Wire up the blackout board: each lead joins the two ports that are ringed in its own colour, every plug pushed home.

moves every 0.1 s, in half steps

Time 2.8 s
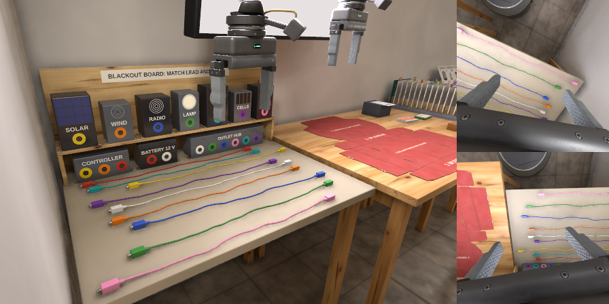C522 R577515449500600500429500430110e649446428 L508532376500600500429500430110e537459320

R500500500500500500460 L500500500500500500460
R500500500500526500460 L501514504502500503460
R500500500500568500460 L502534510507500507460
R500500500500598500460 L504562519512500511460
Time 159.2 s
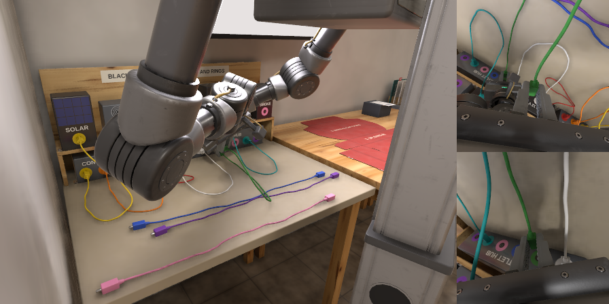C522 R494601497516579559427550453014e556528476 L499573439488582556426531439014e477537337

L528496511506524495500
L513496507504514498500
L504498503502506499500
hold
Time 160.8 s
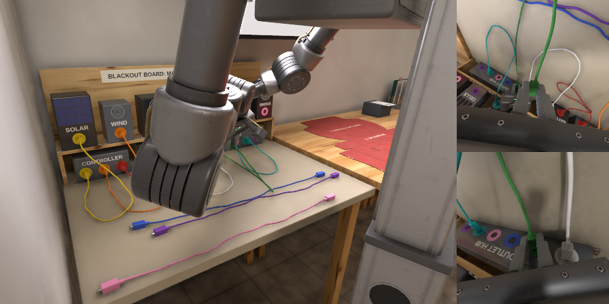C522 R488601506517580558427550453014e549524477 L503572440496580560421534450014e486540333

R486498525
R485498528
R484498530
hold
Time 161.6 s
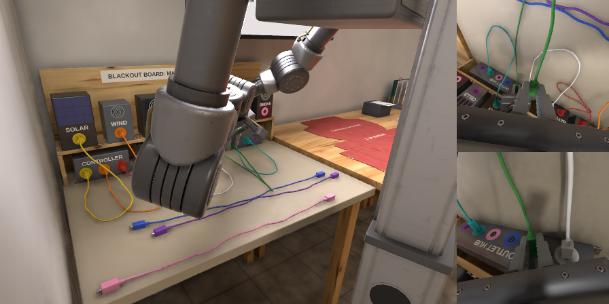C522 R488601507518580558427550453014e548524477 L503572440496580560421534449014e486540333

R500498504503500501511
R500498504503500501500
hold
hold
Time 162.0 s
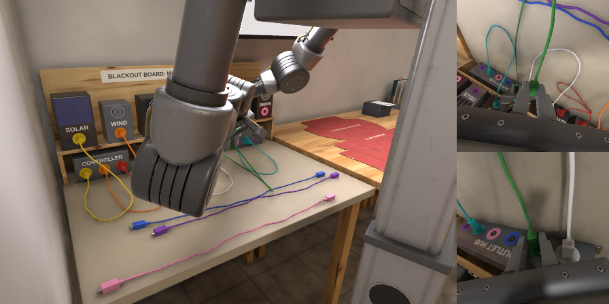C522 R488601507517579559427550453025e548524477 L503572440496580560421534449014e486540333

hold
hold
hold
R501496493
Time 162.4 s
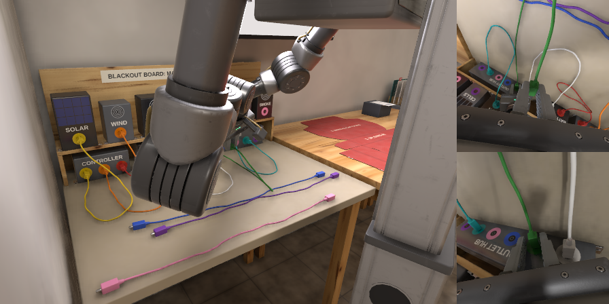C522 R488601508517579559427550454025e548524477 L503572440496580560421534449014e486540333

R500490487
R502480477
R503472470
R512466470496500502500
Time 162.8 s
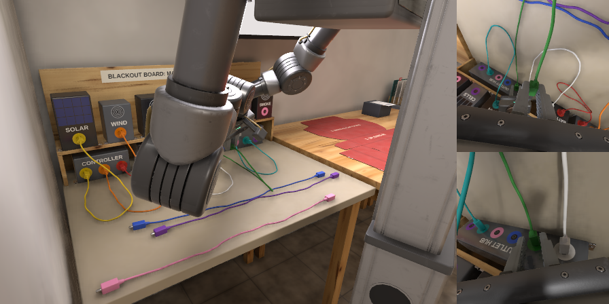C522 R488597503517579559427550453025e551525477 L503572440496580560421534449014e486540333

R523466479493500504500 L498500505
R544464494487502506500 L486502530506500499500
R558464509483502511500 L470502560510502497500
R568468520481502516500 L454502583509502496500e503498559
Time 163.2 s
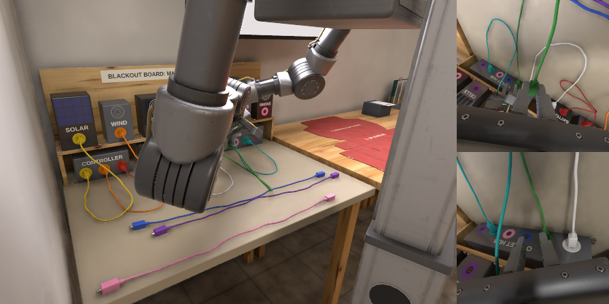C522 R494590500514583553425544451025e564529479 L501573444497578562421536450014e487540336

R568474524482502518500 L448500593505502493500e497492580
R561484523483502520500 L442498594502502495500
R550492524485502523500 L442496589498502496500
R538504523488500526500 L439496589495500498500
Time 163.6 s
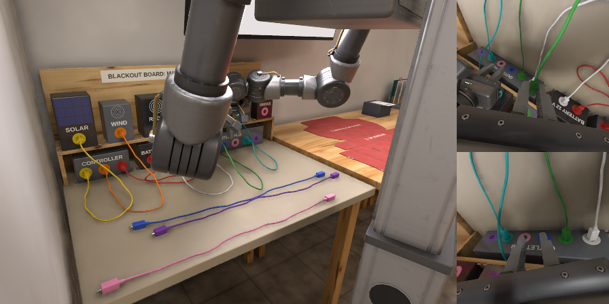C522 R508586506501591541419524447025e584535474 L488573465501577564422540453014e485537354

R523510524493500526500 L440496586492498502500
R497510526497500521500 L440496586494498505500
R474506524502502517500 L445496577496496509500
R474502515 L462498546497496508500
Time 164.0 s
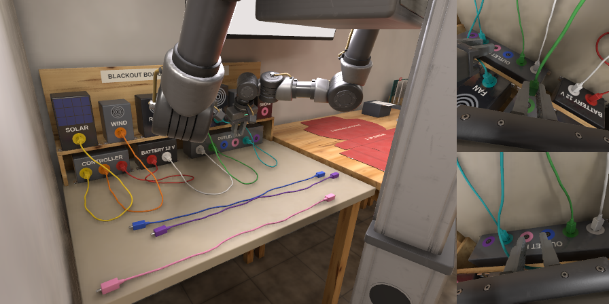C522 R509587510487592538416511446025e591536471 L478572481499579561421537451014e480529374

R489502505
R497498499
L503498496
hold
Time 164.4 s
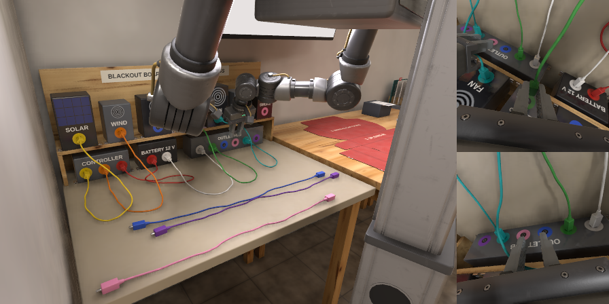C522 R507588511486591539416509447024e590536472 L475572485496580560421534449014e479527375

hold
hold
hold
hold
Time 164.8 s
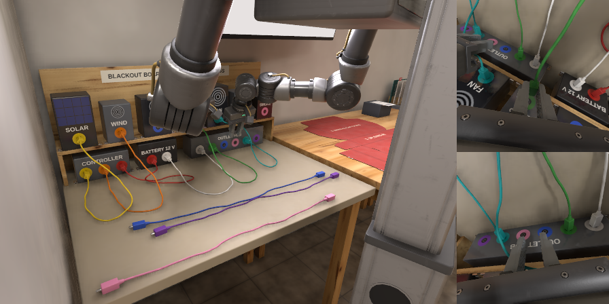C522 R507588512486591539416509447024e590536472 L475572485496580560421534449014e480527375

L492498511
L483500524
L478500531
L479500530
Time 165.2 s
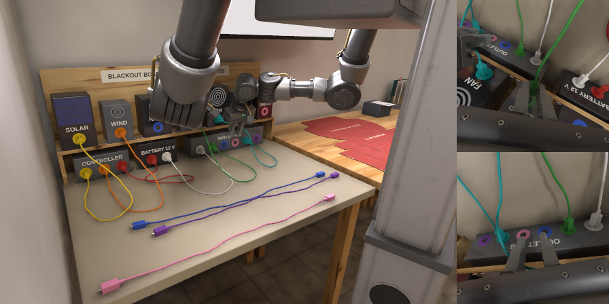C522 R507588511486591539416509447024e590536472 L473572488496580560421534449014e479525380

L481498525
L487498520
L489498519
L487500520
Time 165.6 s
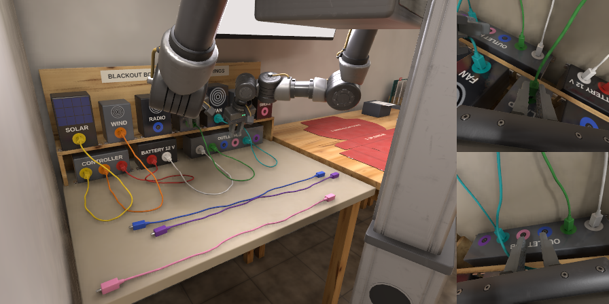C522 R507588511486591539416509447024e590536472 L469572493496580560421534449014e478521385

L486498521
L485498523
L485498523
L482498527
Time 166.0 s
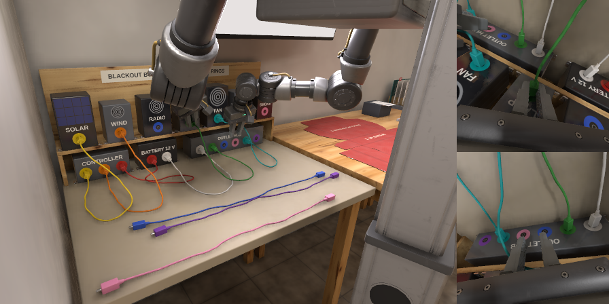C522 R507587511485591539416509447025e590536472 L468572495497581559420534450014e477518388

L480498528
hold
hold
hold
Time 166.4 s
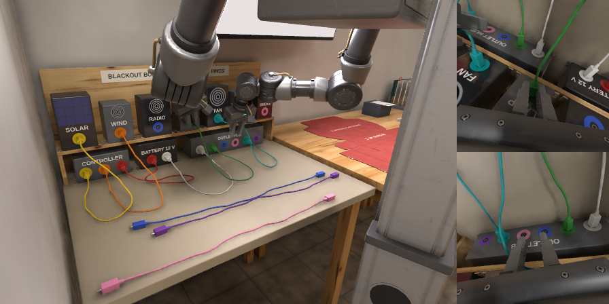C522 R507587510485591539416509447025e590536472 L468572495497581558420534450014e477517389

hold
L494498510e493506490
L505498493
L515498477
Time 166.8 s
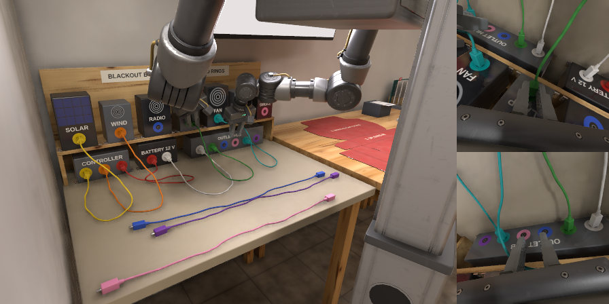C522 R507588512486591538416509447025e590536472 L468572495496580559421534449014e476519386

L525498461
L531498451
L529498456
L513500478
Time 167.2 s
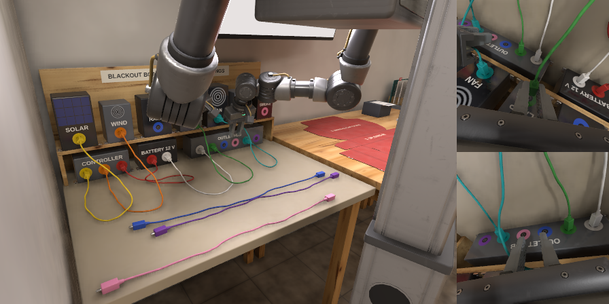C522 R507587511485591539416509447025e590536472 L473572487496579561421534449014e478525378

hold
L497502504
hold
hold
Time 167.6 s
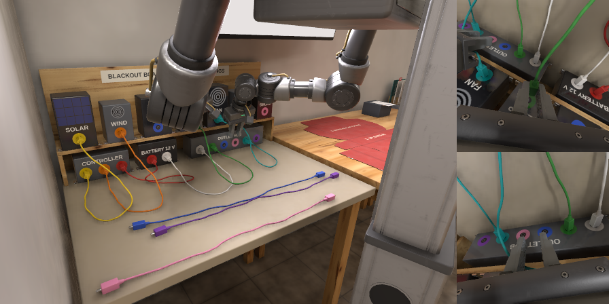C522 R507588512486591538416509447025e590536472 L473572487496580560421534449014e478526377

hold
hold
L501500502
hold
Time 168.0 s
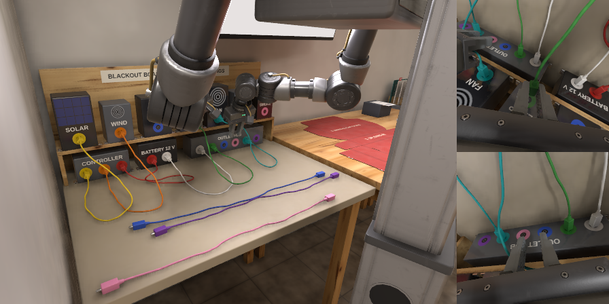C522 R507588511486591539416509447025e590536472 L473572486496580560421534449014e478526377

hold
hold
L494500510
L486500521
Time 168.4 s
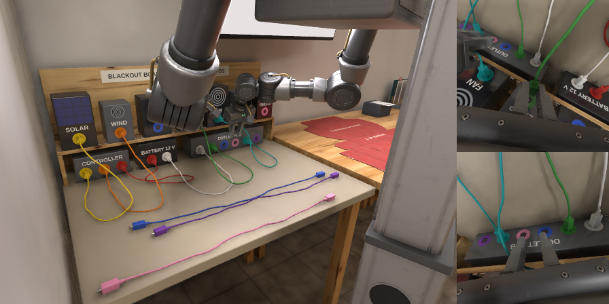C522 R507587511486591539416509447025e590536472 L473572487496580560421534449014e478526378

L482500527
L485500523
L488500517
L491500513
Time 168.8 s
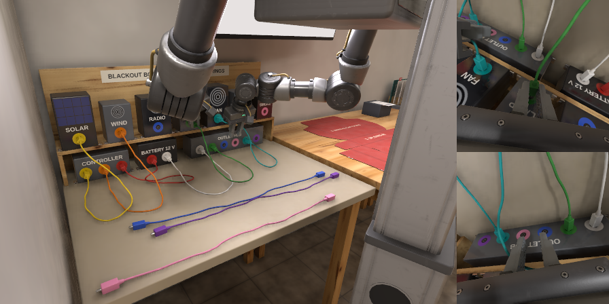C522 R507588512486591539416509447025e590536472 L470572492496580560421534449014e477522383

L490500516
L487498520
L487498520
L487498522
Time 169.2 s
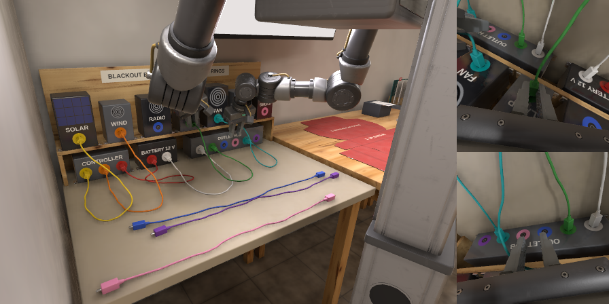C522 R507587511486591539416509447025e590536472 L468572494496580560421534449014e477519387

L485498523
L484498526
L482498527
hold
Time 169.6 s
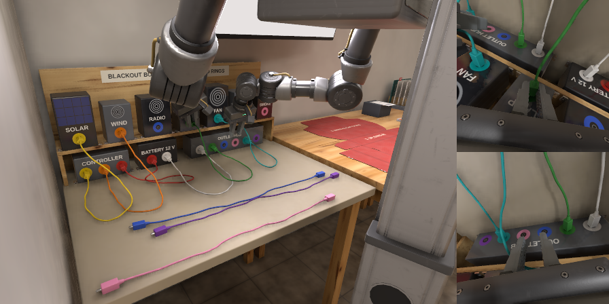C522 R507587510485591539416509447025e590536472 L468572495497581559420534450014e477517389

hold
hold
hold
L494498510
